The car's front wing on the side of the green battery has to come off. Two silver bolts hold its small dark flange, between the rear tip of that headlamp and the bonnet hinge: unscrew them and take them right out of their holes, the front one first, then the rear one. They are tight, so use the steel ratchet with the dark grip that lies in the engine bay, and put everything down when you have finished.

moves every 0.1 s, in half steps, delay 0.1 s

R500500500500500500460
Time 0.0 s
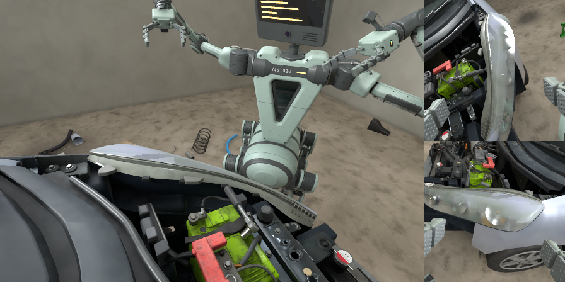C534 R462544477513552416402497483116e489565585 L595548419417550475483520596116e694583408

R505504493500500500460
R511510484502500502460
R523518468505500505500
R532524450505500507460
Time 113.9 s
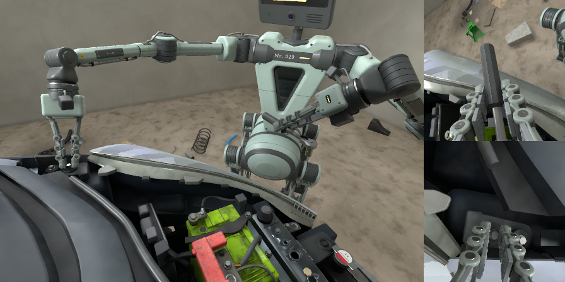C534 R414590367498590457407483468013e463544463 L551573381440568542579542546019e653575389

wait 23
R498498500500498502500
R498494500500494500500
R498492500500490500500
R498490500500488500500
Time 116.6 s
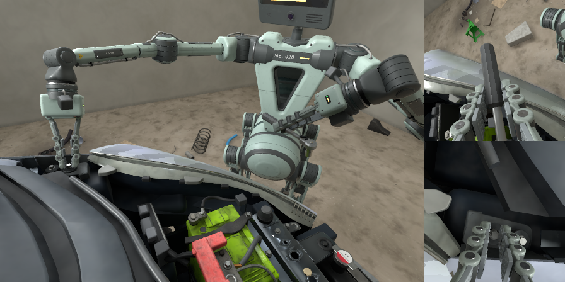C534 R414590367501590457408484464013e464544461 L551573381440568542579541546019e653575389

R498490502500488500500
R500490502500490502500
R503490504500494502500
R500498502
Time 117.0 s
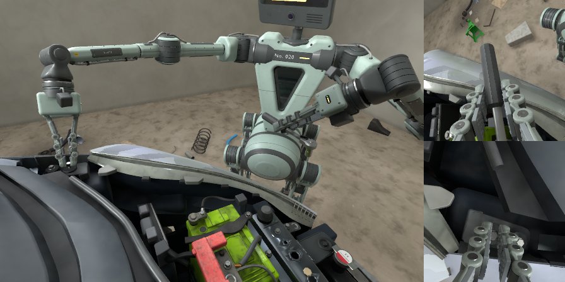C534 R414589367503590457411484458009e467544457 L551573381440568542579542546019e653575389

hold
hold
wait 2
R500498502500504500500
R500494500500506500500
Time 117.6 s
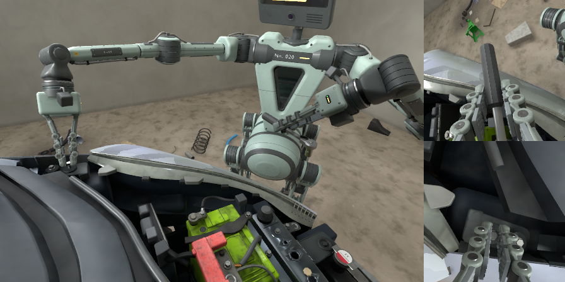C534 R414589367503590457410483459009e466544458 L551573381440568542579542546019e653575389

R500490500500508500500
R500486500500510500500
R502484500500514500500
R502484500500516500500
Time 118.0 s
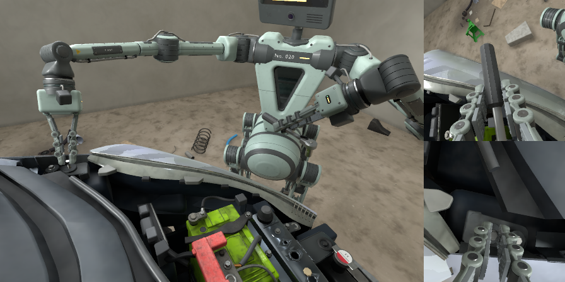C534 R414587367500590457408483465009e464542461 L551573381440568542579542546019e653575389

R504484499500516500500
R508484499500514500500
R506490501
hold
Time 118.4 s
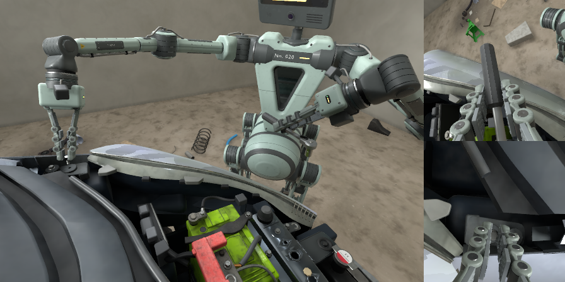C534 R415583366495590458405483476009e463540464 L551573381440568542579542546019e653575389

R500500500500500498500
hold
hold
R514494500500500502500
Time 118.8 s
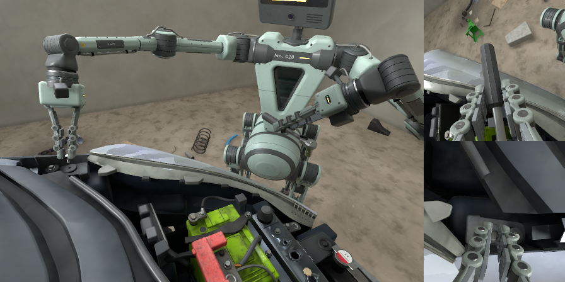C534 R415583366495590458404484476009e463541464 L551573381440568542579542546019e653575389

R530490497
R550486494500502500500
R567486491500504498500e490480524
R586492483501506496500e496480515
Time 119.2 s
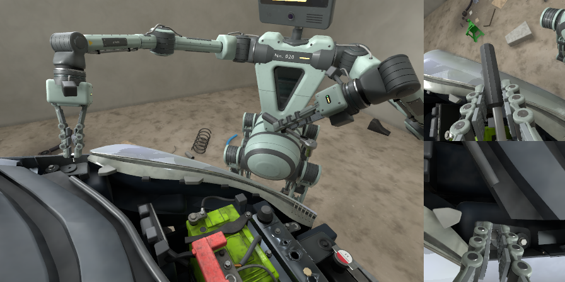C534 R424581365494590458404483477009e460538470 L551573381440568542579542546019e653575389

R600498477501510494500
R605504472501512492500
R603508473501512492500
R603506471503510491500
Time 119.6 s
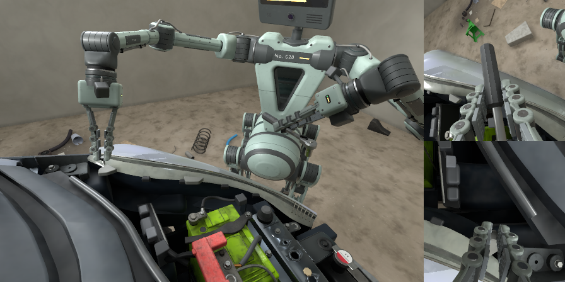C534 R446581360494591459402487485009e461535469 L551573381440568542579542546019e653575389

R603506471503512491500
R605506472501512492500
R603506473501512494500
R603506473501512494500
